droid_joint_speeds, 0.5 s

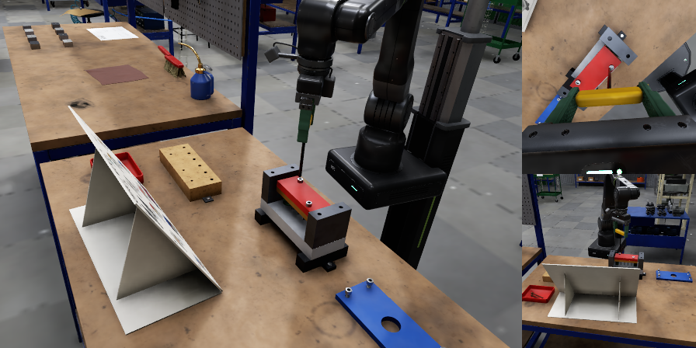R joints -37 22 78 0 80 72, 467 225 263, 0 0 -100, -57 -82 0, 84. Torso joints 457. Base. Camera 881 934 624, -35 -79 -51, -93 37 6

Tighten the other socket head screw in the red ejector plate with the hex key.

[-0.09, 0.09, -0.14, 0.00, 0.05, -2.10, 0.36, 0.000, 0.000, 0.000, 0.000]
